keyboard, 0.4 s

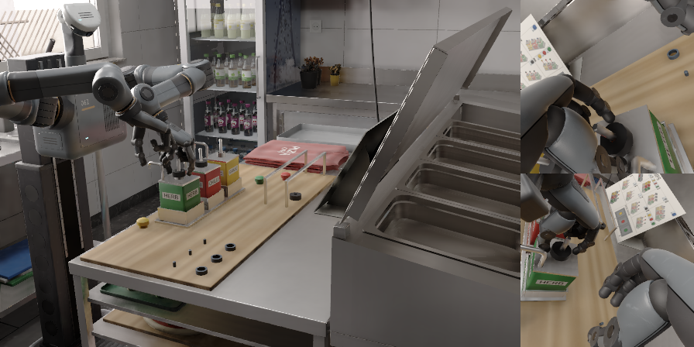R -278 416 1426, -3 100 -1, 88 3 48, 36, tips 17 21 124, 26 73 125, 6 73 125, -13 40 66. L -234 489 1566, 1 100 0, -98 1 18, 27, tips 17 -17 123, 26 -76 125, 6 -44 75, -13 -40 66. Base. Camera 649, -1 31 95, 100 2 0

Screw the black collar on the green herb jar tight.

L> f1
